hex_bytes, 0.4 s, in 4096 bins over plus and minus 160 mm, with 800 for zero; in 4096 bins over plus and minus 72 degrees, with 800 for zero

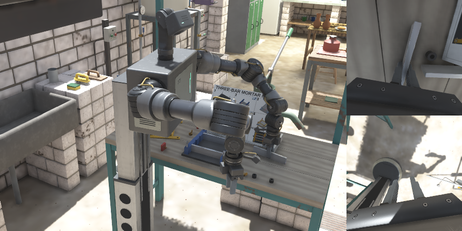R 230 861 1154, 0 100 0, 20 0 -98, 32. L 533 1050 1707, 0 100 0, 64 0 77, 12. Base. Camera 1933, 0 43 90, 100 -1 0

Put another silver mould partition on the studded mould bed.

800800800800800800B5C7FF802638800800800FFF800800800
